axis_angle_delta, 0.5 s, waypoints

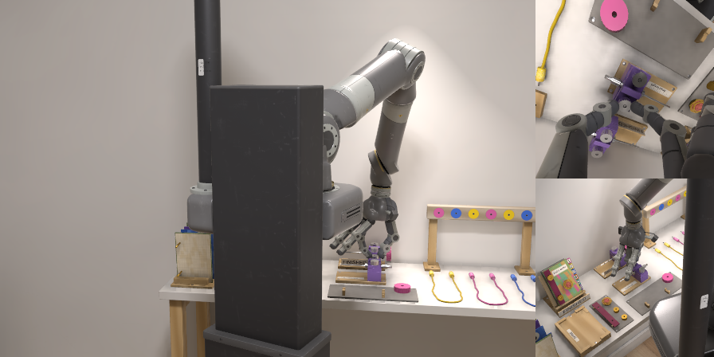R 644 62 77, -3 6 -100, -71 70 6, 18, tips 0 -22 176, 30 124 157, 0 20 178, -30 124 157. Base. Camera -1085 -597 621, 84 51 -17, 51 -86 -1

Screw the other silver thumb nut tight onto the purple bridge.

position: 0.0 0.0 0.0; rotation: -0.02 0.06 -1.00 23.9; gripper: 0.0; thumb: 0.0 2.8 -1.3; index: 0.0 -1.5 1.2; middle: 0.0 -4.2 -2.3; ring: 0.0 -1.5 1.2
base: 0.0 0.0 0.0
